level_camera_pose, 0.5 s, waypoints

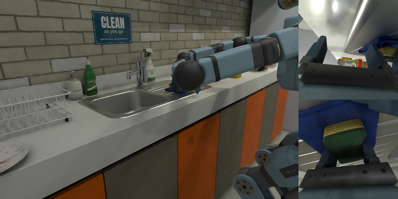R 172 269 1226, -20 98 8, -76 -10 -65, 55. L 233 268 1099, 41 84 37, -67 0 74, 90. Camera 1228, -1 28 96, 100 4 0
R543567556480598508424490435055 L558567525541584537433500574090

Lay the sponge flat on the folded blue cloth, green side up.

R543568557480598508424490435054 L557570528541584537433500574090
